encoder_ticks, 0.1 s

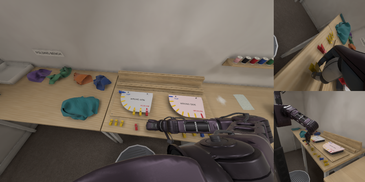R joints 19 66 -79 125 12 -29 6, 273 -142 21, 24 -7 -97, 27 96 0, 5, tips 13 26 104, 14 51 105, 5 37 60, -8 34 53, -18 33 48. Torso joints 768. Base. Head -12 53. Camera 122 -19 673, 59 -12 -80, -21 -98 0
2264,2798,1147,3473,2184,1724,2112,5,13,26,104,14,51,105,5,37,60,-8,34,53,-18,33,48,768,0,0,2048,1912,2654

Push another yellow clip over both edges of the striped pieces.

2283,2691,1195,3506,2199,1552,2200,0,14,31,102,14,47,104,5,37,58,-8,34,52,-17,33,47,768,0,0,2048,1914,2654
